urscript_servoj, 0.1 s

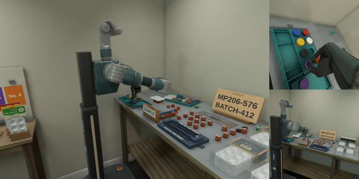R joints 69 7 -90 122 -144 87 -109, 340 189 61, -1 -1 -100, 76 64 -1, 9, tips 15 30 124, 15 65 125, 7 43 73, -10 40 66, -22 39 59. Torso joints 635. Base. Camera -270 -1091 488, 42 87 -25, 90 -44 -4
servoj([1.2112, 0.1223, -1.5704, 2.1285, -2.5088, 1.5253, -1.8950])
rq_move(231)
set_thumb([0.015, 0.030, 0.124])
set_index([0.015, 0.065, 0.125])
set_middle([0.007, 0.043, 0.073])
set_ring([-0.010, 0.040, 0.066])
set_little([-0.022, 0.039, 0.059])
set_torso([0.635])
set_base([0.000, 0.000, 0.0000])

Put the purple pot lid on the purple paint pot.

servoj([1.2078, 0.1260, -1.5714, 2.1388, -2.5154, 1.5367, -1.8798])
rq_move(219)
set_thumb([0.015, 0.025, 0.125])
set_index([0.015, 0.068, 0.126])
set_middle([0.006, 0.043, 0.074])
set_little([-0.021, 0.039, 0.059])
set_base([0.000, 0.000, -0.0001])
